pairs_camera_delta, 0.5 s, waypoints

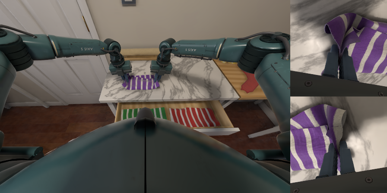R 72 -103 604, -15 58 80, 99 6 14, 7. L -117 -101 600, 15 57 81, 99 -12 -10, 5. Base. Head 0 54. Camera 1302, 0 -58 -81

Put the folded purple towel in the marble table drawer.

R: position x=+14 y=-13 z=-35 rotation rx=-0.3 ry=-1.2 rz=+0.5 grip=-1 | L: position x=+17 y=-14 z=-35 rotation rx=+0.0 ry=+1.1 rz=-0.4 grip=-1 | base forward=+0 left=+0 turn_left=+0.0
